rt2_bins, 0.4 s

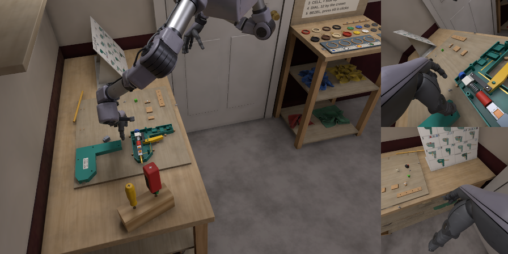R 221 -63 1049, -37 44 -82, 92 6 -39, 96, tips 15 -12 123, 26 105 124, 5 106 125, -16 106 122, -40 102 103. L 252 527 942, 2 -3 -100, -57 82 -3, 44, tips 15 -6 124, 24 -86 126, 5 -44 74, -11 -40 66, -27 -37 59. Base. Camera -496 1215 1846, 37 -63 -68, -88 -48 -4

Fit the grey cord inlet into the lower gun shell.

0 128 128 128 128 128 128 0 128 128 128 128 128 128 128 128 128 128 128 128 128 128 128 128 128 128 128 129 128 138 128 128 128 128 128 128 128 128 128 128 128 128 128 128 128 125 133 124
